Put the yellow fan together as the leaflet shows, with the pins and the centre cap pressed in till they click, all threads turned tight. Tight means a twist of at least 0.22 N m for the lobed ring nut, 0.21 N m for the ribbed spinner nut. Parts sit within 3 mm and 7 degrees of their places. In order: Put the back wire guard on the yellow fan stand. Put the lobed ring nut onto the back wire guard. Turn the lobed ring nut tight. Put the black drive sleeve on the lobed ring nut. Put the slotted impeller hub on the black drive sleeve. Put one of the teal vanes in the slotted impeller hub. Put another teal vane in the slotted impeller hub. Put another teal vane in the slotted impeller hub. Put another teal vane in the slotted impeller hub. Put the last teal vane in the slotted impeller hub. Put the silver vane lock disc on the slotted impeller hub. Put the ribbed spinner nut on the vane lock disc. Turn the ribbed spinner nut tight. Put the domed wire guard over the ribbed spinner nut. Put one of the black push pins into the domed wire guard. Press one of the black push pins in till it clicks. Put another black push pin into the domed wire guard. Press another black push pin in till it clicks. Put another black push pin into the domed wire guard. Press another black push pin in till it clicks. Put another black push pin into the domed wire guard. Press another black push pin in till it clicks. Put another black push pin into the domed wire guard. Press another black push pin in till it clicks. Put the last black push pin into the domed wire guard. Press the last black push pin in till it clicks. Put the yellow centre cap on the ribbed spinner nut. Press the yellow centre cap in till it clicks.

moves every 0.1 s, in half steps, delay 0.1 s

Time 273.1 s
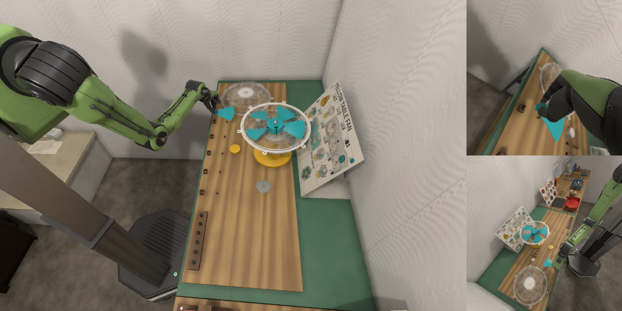C552 R464697475520598492520504598000t515537623i517560625m506545563r490543555e421647388

R543404478494524506500
R541404476494526506500
R541404470494528506500
R541406465494530506500t506524490
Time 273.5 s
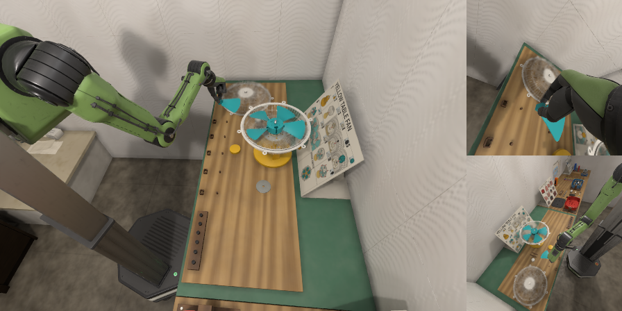C552 R472680471514598486535509593000t515537623i517560625m506545563r490543555e428645390

R545414458494530503500
R551434449493532501500
R555456442492534500500
R557474438492534500500
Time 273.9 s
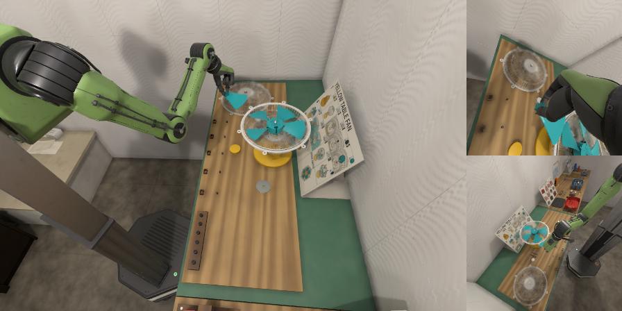C552 R482661460507597479557514581001t517537624i517559625m506545563r490543555e438641390

R560484435490534499500
R560492435492534497500
R561496437493534496500
R560500435494534494500t502525489
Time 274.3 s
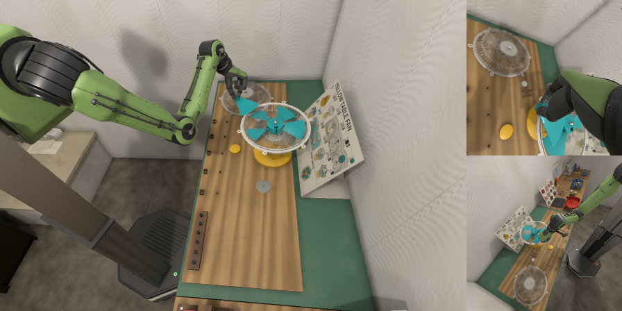C552 R494658447501596472576517563001t518537624i517559625m506545563r490543555e448638384

R560500435494534494500
R557502435496534493500
R557502435497534492500
R557502435497534492500
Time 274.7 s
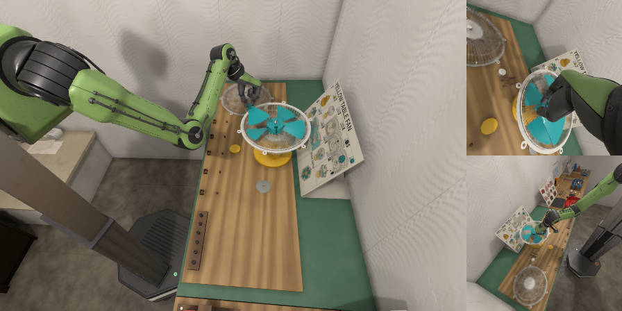C552 R505658435498595469588516544000t517537624i517559625m506545563r490543555e456634376

R557502435499534490500
R555502437500534489500
R554502435500534489500
R553502437501532487500
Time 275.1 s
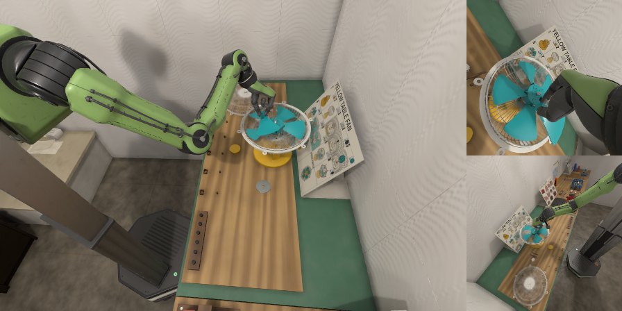C552 R519659420497595470598508517000t517537624i517559625m506545563r490543555e462631368

R551502438503532486500
R550504439503530486500
R544504445501526487500
R533502459501520490500
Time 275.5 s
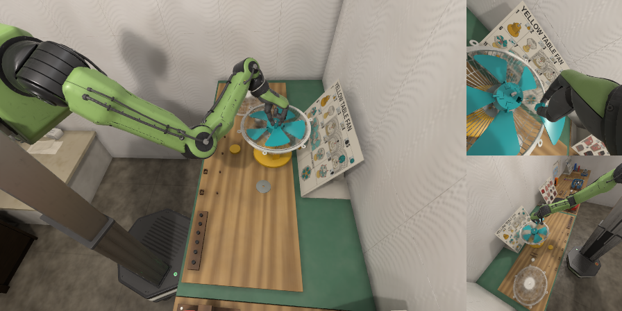C552 R529659409499596472600500496000t517537624i517559625m506545563r490543555e467627361

R521502473501512493500
R509502486501506496500
hold
hold
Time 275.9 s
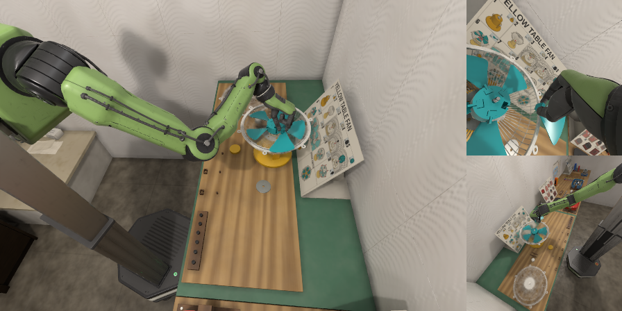C552 R534660403501596473599495486000t517537624i517559625m506545563r490543555e469625357

hold
B500500501
Rt502524490i504473487 B500500510
B500500525
R499498504 B500500535
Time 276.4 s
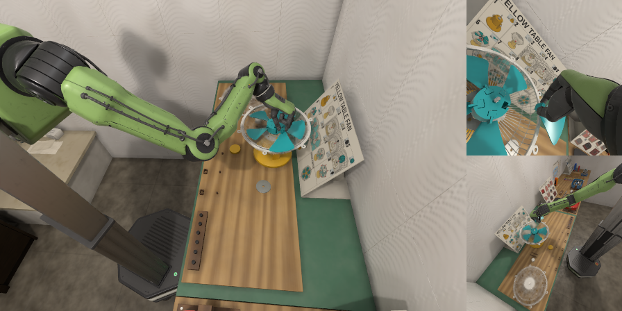C552 R534660404502596473599494486000t517537624i517559625m506545563r490543555e469625358

B500500531
B500500516
R500500497
R502500493
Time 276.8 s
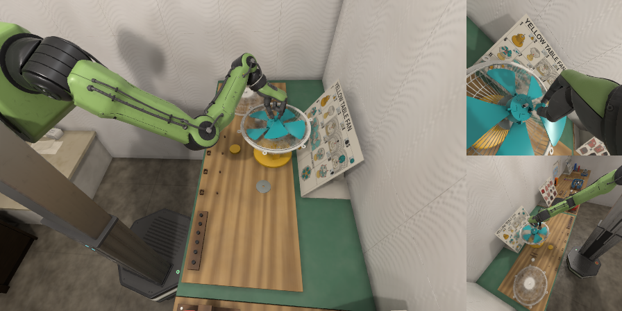C552 R529660419504596473600495495001t517536624i516559625m506545563r490543555e469625367

hold
hold
hold
R498510504500496500500
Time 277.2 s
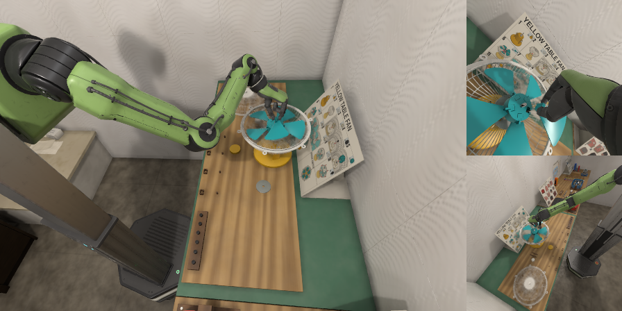C552 R530660417504596473600495494001t517536624i516559625m506545563r490543555e469625367

R498520501500492500500
R500526500500490500500
R502524499500492500500
R500514500t501525489
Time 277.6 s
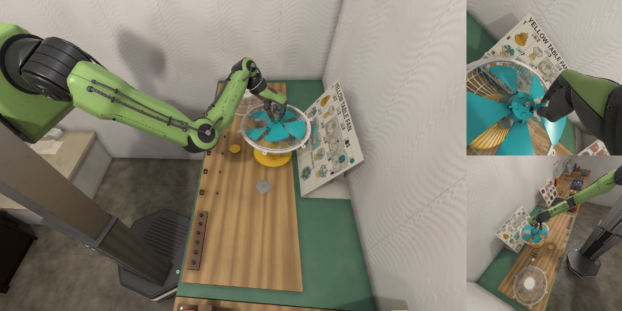C552 R530664418505596473600494499001t517536624i516559625m506545563r490543555e468626365

hold
R498500501
hold
R500500500
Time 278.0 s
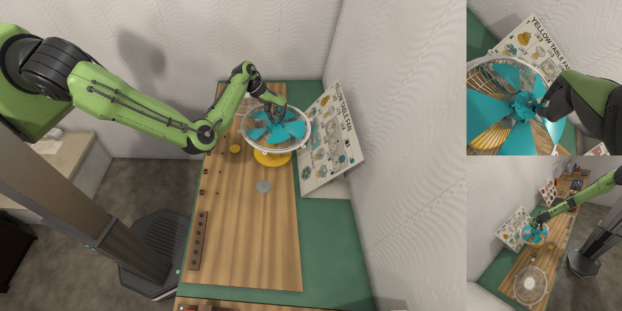C552 R530665418506596473600494501001t515537624i516559625m506545563r490543555e467626365

R500502500497498503500
R501506502495494504500
R501508502495494504500
R500508500497496503500
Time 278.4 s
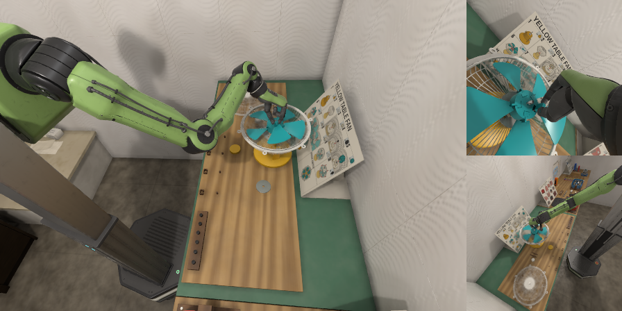C552 R530666418505596472600496502001t515537624i516559625m506545563r490543555e467627366

R500508500
R500508500
R500508500
R500506500500500500500
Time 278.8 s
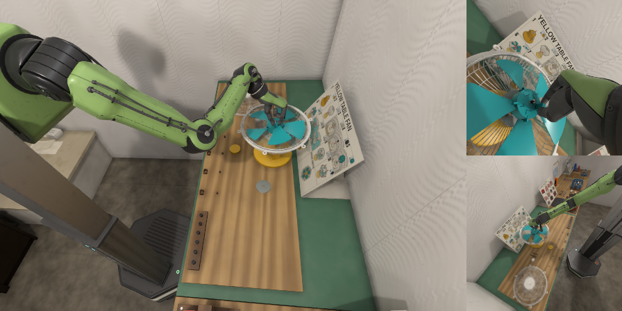C552 R530668418504595470600497504001t515537624i516559625m506545563r490543555e467627366

hold
hold
hold
R499504498
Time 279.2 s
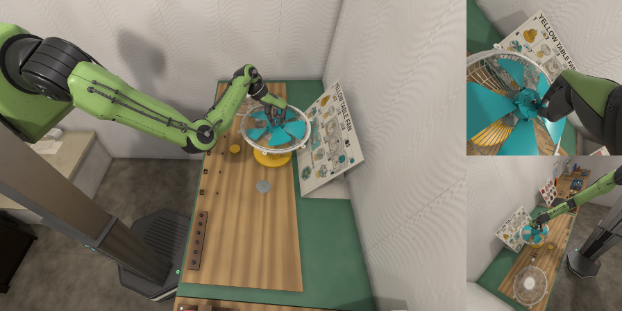C552 R530669418504596471600498505001t515537624i516559625m506545563r490543555e467627366

R499508498500500500500
R498510501
R498508501
R500504500500500500500
